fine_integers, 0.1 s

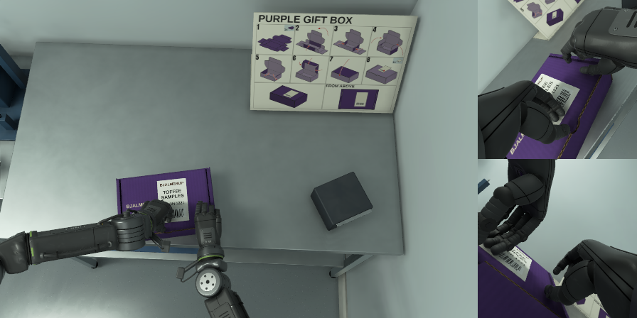R 693 121 944, 56 45 -70, 54 43 72, 10, tips 13 24 104, 13 57 105, 5 36 62, -8 34 55, -18 33 50. L 616 182 936, -11 -11 -99, -97 -23 13, 13, tips 13 -27 105, 18 -52 105, 4 -51 105, -11 -53 102, -23 -54 92. Base. Camera 479 -117 2160, 30 18 -94, 53 -85 1
69324,12102,94356,11329,23612,10018,999,1258,2394,10413,1268,5663,10524,542,3644,6244,-798,3403,5532,-1774,3282,4978,61578,18188,93639,23429,-18483,-201,1257,1280,-2651,10455,1775,-5193,10546,366,-5143,10505,-1087,-5291,10206,-2277,-5425,9181,0,0,0

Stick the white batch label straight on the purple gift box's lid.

69623,11805,96412,11329,23602,9967,4931,858,-1206,10113,1267,6495,10524,534,3659,6195,-799,3387,5489,-1759,3291,4980,61511,18256,95713,23366,-18420,-245,3638,1281,-1351,10455,1775,-6493,10546,466,-6843,10605,-987,-6191,10206,-2377,-6725,9182,-1,0,0
